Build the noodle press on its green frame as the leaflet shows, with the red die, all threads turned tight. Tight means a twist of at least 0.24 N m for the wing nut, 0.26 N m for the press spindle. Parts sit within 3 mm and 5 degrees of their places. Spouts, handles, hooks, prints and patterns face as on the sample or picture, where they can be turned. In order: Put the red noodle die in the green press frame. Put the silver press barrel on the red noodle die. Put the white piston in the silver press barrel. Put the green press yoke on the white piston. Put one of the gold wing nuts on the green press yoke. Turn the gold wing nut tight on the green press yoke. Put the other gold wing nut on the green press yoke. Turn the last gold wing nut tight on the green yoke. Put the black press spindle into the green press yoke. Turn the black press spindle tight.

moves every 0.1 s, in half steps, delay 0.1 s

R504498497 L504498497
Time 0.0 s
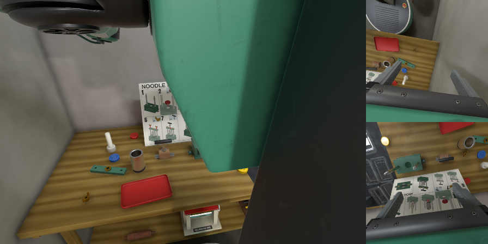C531 R501551425500600500402500482110e593506429 L390529329500600499402500482110e439500404

B500495500
B500484500
B500469500
B500456500
R515498501 B500448500
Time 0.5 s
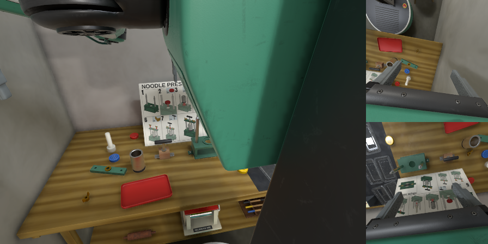C531 R509551426501600500402501482110e600506430 L399529331501600499402500482110e446499405

B500445499
B500448499
B500455500
B500466500
B500481500
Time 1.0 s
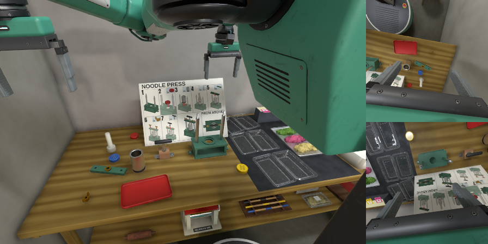C531 R539551431500600500402500482110e628506435 L428528336500600499402499482110e474500410

hold
hold
hold
hold
hold
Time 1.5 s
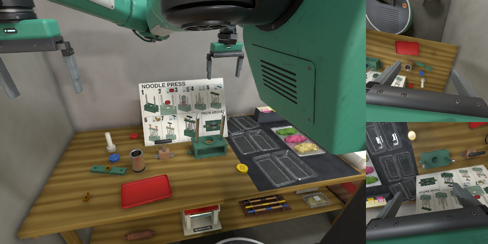C531 R539551431501600500402501482110e632506435 L429529336500600499402500482110e478500411

hold
hold
hold
hold
hold
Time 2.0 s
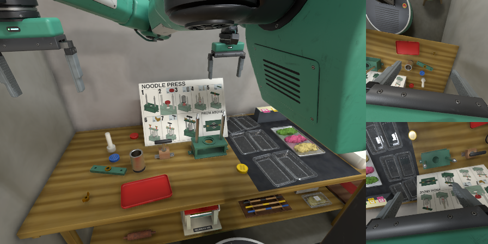C531 R541551432500600500402501482110e632506435 L430529336500600499402500482110e479500411

R520498505 L502508514500496500460e529486510
R541498516 L503522535500492500460e556466518
R560498527 L502538563500488500462e581458522
R574500534 L499552589500484500500e596486518
R580500537 L497560601500480500500
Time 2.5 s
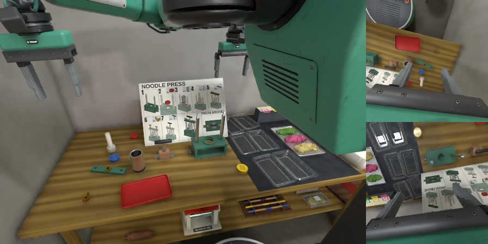C531 R550551436500600500402500482110e640505435 L429536347501600499403501475064e489493414

R579498534 L494566604501478498500
R577498533 L493570606501478498500
R576498535 L491568605503480499500
R578498536 L492568607503480499500
R579498534 L493568606500478500500
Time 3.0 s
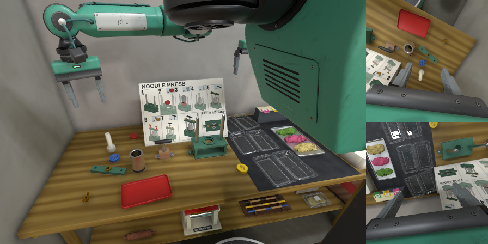C531 R572551447500600500402500482110e661504431 L427555377502600500410502456064e510500415

R579500534e562486477 L493568606500478500500e525516494
R580500537 L494568608503478499500e511512496
R578498536 L492568607503478499500e502516496
R576498535 L491570605501478498500e493520496
R576498535 L492570603501480498500e482522496
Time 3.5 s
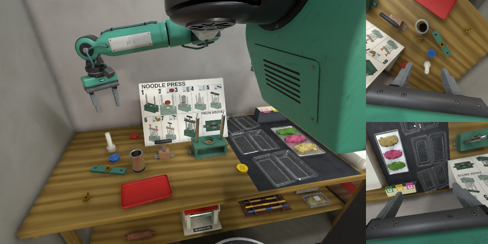C531 R594551457500600500402500482110e678501424 L425575407504600500421503438064e516505414

R574498534 L491572600501480498500e476526495
R560498527 L494576595501480498500e470528494
R542498518 L496582589502482501500
R521498508 L496584581502484501500
L499588575501486498500
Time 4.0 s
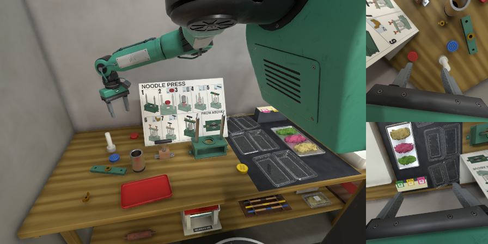C531 R610551465500600500402500482110e689499417 L424594432505600500433503426064e509512412

L502590563501488498500
L506596552502488501500
L511600541502492501500
L513594529502494501500
L511572514
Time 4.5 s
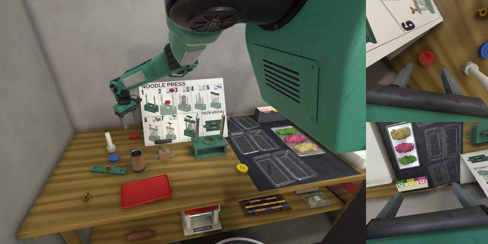C531 R610551465500600500402500482110e690499417 L427621450506600500442504419064e497526406

L507550504
L501522498
hold
L497498496
hold
hold
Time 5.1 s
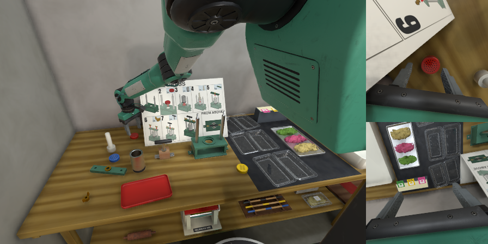C531 R610551465500600500402500482110e690499417 L429633452505600501443504418064e492532402

hold
R500496496 L498496495
L498494495
hold
R499498497
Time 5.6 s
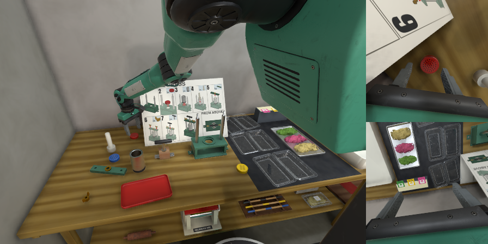C531 R610551465500600500402500482110e690499417 L429633452505600501443504418064e492532402

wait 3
Le494522486
Le496538476
Le495540473
Le493538474
Le488536474
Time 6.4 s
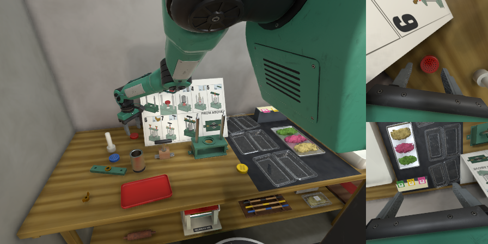C531 R610551465500600500402500482110e690499417 L429633452505600501443504418064e493538398

Le486534473
L497498496e482530473
Le478528472
Le476526472
Le474524472
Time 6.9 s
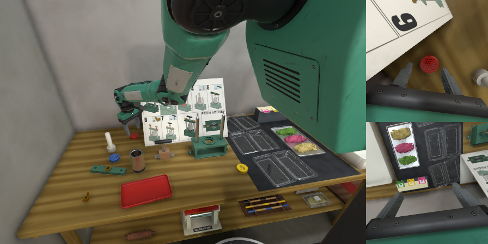C531 R610551465500600500402500482110e690499417 L429633452505600500443503418064e491548391

Le473520473
L501498498e470518474
Le468516475
L499498497e466512474
Le466508479
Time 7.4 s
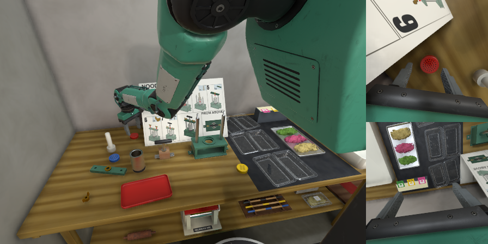C531 R610551465500600500402500482110e690499417 L429633452505600500443503418064e485555382

hold
L501498498501500498500
hold
hold
hold
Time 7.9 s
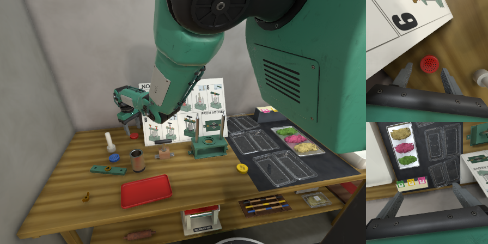C531 R610551465500600500402500482110e690499417 L429633452506600500443504418064e481556379

L499510493
L498524490
L500528491
L501524494
L500516496
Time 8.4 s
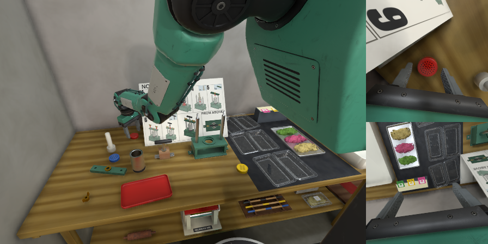C531 R610551465500600500402500482110e690499417 L428638450506600500443504418064e480556379

L501506498
L501500498
hold
hold
L499498497502500501466
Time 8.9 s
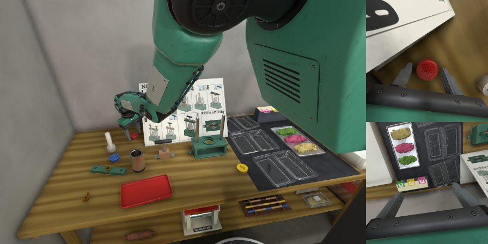C531 R610551465500600500402500482110e690499417 L428640450506600500443504418064e479556379

hold
L502498496
hold
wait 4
L503498499
hold
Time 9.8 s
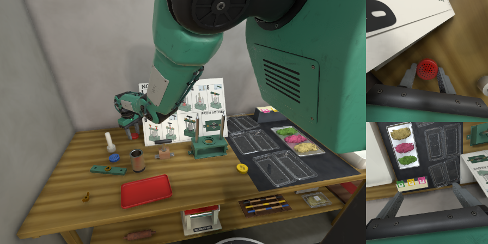C531 R610551465500600500402500482110e690499417 L428640450505600501443504418045e479556379

hold
hold
Le485496499
Le474498489
Le467498486
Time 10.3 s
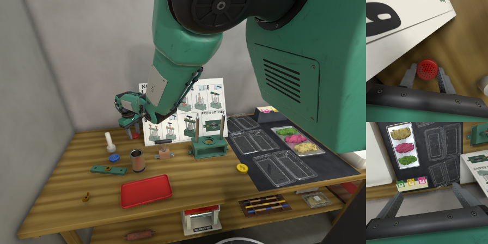C531 R610551465500600500402500482110e690499417 L429640450505600501443504418045e478556378

L499496497e466496488
Le466496488
L501498498501500498500e465494490
Le466490492
Le468488493
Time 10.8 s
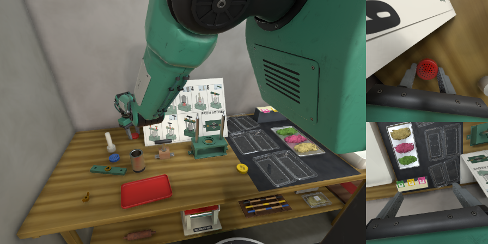C531 R610551465500600500402500482110e690499417 L429640450505600501443504418045e470557373

Le467484495
L501496498e469484496
Le470482498
Le470480501
Le472478502
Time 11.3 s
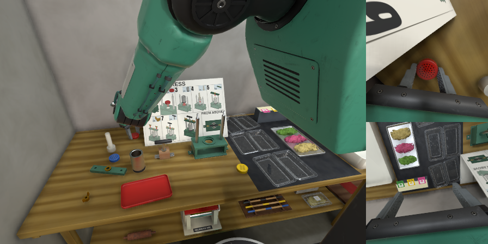C531 R610551465500600500402500482110e690499417 L429641450505600501443504418045e461555369

Le473478505
Le477476506
L501496498e478476509
Le480474510
L503496499e481474511
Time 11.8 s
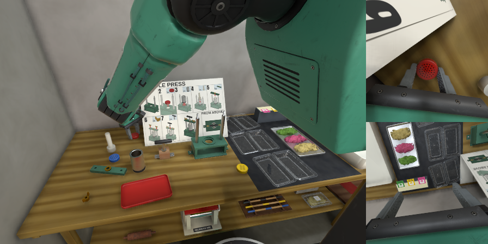C531 R610551465500600500402500482110e690499417 L429641450506600501443504418045e453549368

Le484474514
Le486474515
L500490496e484476510
L500474491500502500500e478482494
L497450487500504500500e467484477
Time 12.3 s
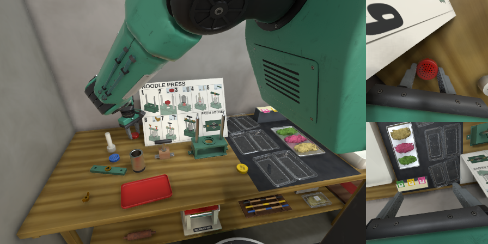C531 R610551465500600500402500482110e690499417 L428639450505600501443504418045e446543369

L495418478500508500500e446476456
L500394469501512498500e435464446
L507384463501516498500
L518382464500520500500
L533386465500524500500
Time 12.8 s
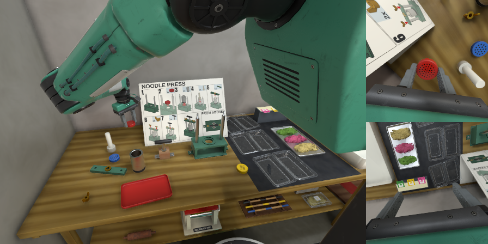C531 R610551465500600500402500482110e690499417 L429614443505600501434504425045e430534355

L550390467500528500500
L566398466500532500500
L580410468499536502500
L593424470499540502500e491478505
L605436471500542500500
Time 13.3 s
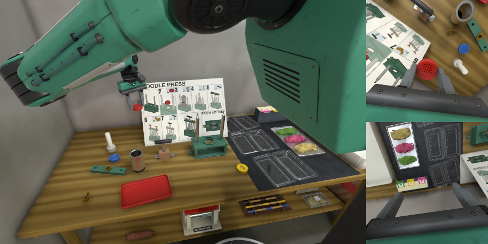C531 R610551465500600500402500482110e690499417 L446587434504600500415503448045e421524345

L613446475500542500500
L618458478500542500500e514500540
L621466479500542500500e521504548
L623474480500542500500e531514555
L621480481500542500500
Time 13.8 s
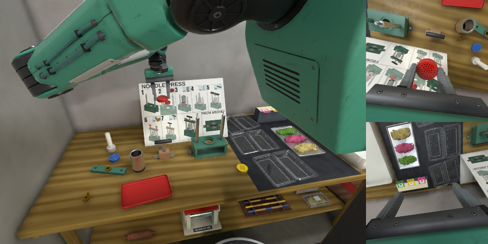C531 R610551465500600500402500482110e690499417 L474576429504600498402503481045e422523352

L619486480498542499500
L617496479498544499500
L613510482501544498500
L605526482501544498500
L593542483500544500500
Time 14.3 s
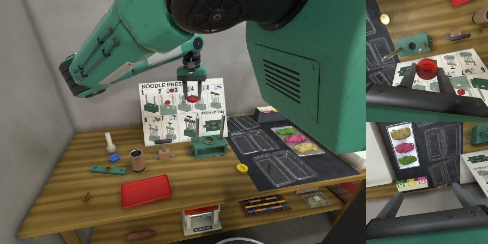C531 R610551465500600500402500482110e690499417 L507575424503600496403504522045e434529368

L575560488500542500500
L558574491501538498500
L539582493501530498500
L521576494501524498500
L509558495501516498500e512512499
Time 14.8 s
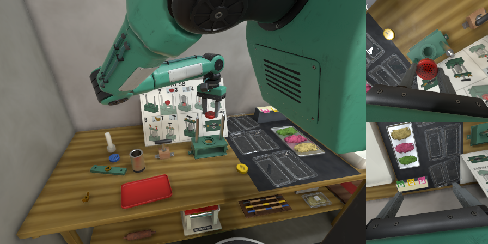C531 R610551465500600500402500482110e690499417 L527595421502600494419505559045e447538374

L504536497500508500500
L500516500
hold
L499498497
hold
hold
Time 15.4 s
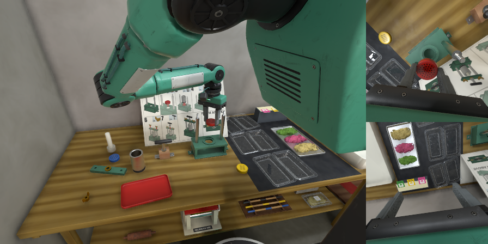C531 R610551465500600500402500482110e690499417 L528602421502600494423505563045e449541374

L494510495
L491524491
L493540492
L495552496
L498560499
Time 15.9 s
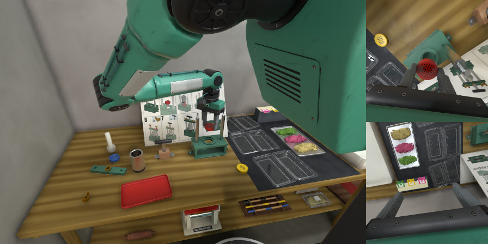C531 R610551465500600500402500482110e690499417 L526609420502600494423505563045e449542372

L500558500
L501548498
L499536497
L498518499
hold
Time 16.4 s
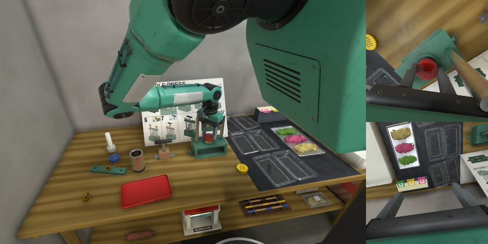C531 R610551465500600500402500482110e690499417 L526623420502600494423505563045e452547370

hold
hold
L501504498
L501508498
L502510496
L499508497
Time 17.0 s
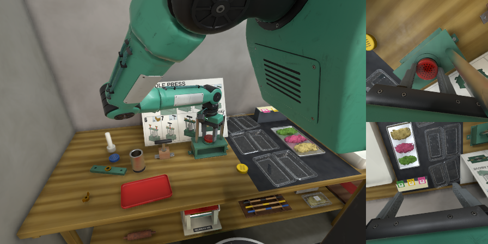C531 R610551465500600500402500482110e690499417 L526624420502600494423505563045e453548370

L498506499
L500504500
L501502498
R499498497
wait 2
L499498497
hold
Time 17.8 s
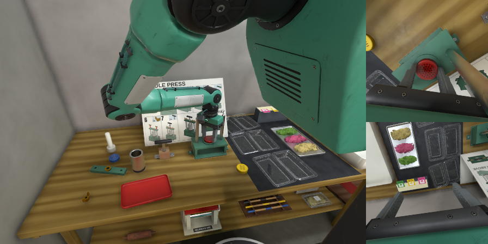C531 R610551465500600500402500482110e690499417 L526626420502600494423505563045e454549370

hold
hold
L500498500500500500511
hold
hold
hold
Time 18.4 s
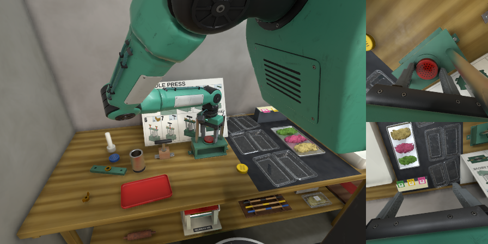C531 R610551465500600500402500482110e690499417 L526625420502600494423505563056e454549370

L499492497
L500478496
L495454496503500499500
L487420494
L477398489
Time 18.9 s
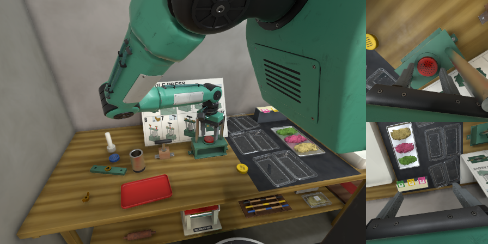C531 R610551465500600500402500482110e690499417 L526620420502600495423505563056e452547370

L456392481502500501500
L433404474502502501518
L409428467502500501500
L394454461e419442438
L385480457501500503500
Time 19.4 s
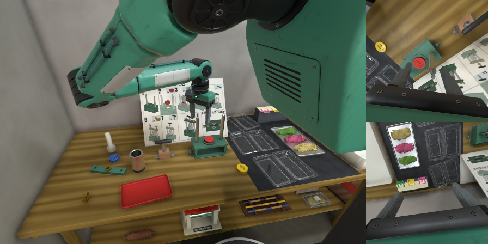C531 R610551465500600500402500482110e690499417 L512594415502600497423503563075e435535363

L383500458
L384516459
L386524460502500501500
L388530461
L391536462502500501500
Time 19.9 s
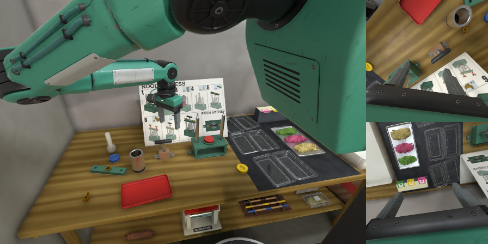C531 R610551465500600500402500482110e690499417 L479595404501600498423502564074e417520339

L398542463
L405550467502500501500
L417562470
L435564477502500501500
L464552487
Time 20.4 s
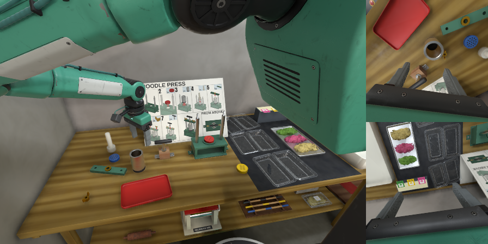C531 R610551465500600500402500482110e690499417 L454606395501600499423501564074e411511323

L487536494
L499516497
hold
hold
hold
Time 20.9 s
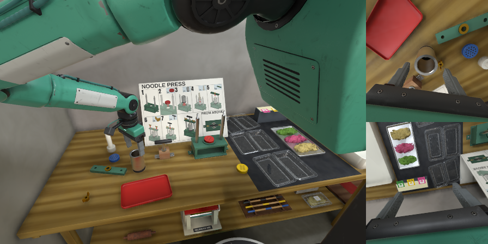C531 R610551465500600500402500482110e690499417 L447617392501600500423501564074e412513322

L503514495e502504510
L504530493
L503536495
L504532497
L501520498
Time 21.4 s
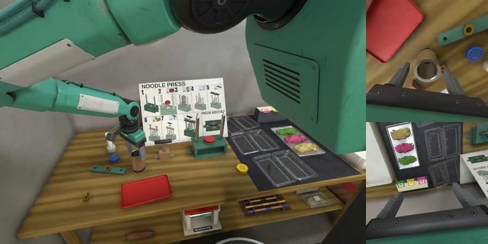C531 R610551465500600500402500482110e690499417 L447624391501600500423501564074e412515323

L503508499
hold
L501498498
L501498498502500501464
hold
